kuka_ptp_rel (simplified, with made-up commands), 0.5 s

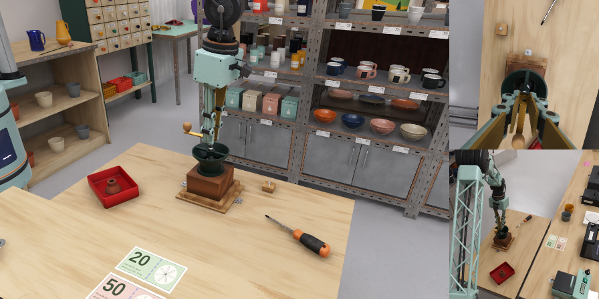R joints -18 45 96 3 45 15, 775 259 1010, -11 0 -99, 2 -100 0, 18. Torso joints 226. Base. Camera 1168 -457 1417, -38 78 -49, 89 45 2

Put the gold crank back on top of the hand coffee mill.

PTP_REL {A1 -0.05, A2 1.09, A3 0.47, A4 0.08, A5 -1.59, A6 -0.06}
GRIP(0.0)
